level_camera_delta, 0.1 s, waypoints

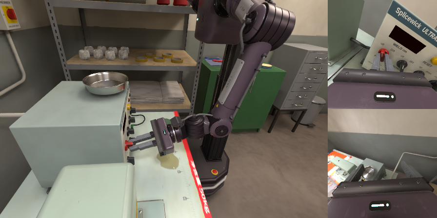R -152 -129 854, -69 39 -61, -62 11 78, 110. L -80 370 388, -95 24 -21, -30 -39 87, 12. Camera 503, 2 51 86, 100 -5 0

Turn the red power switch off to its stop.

R500500500500500500500 L501500500518494504490
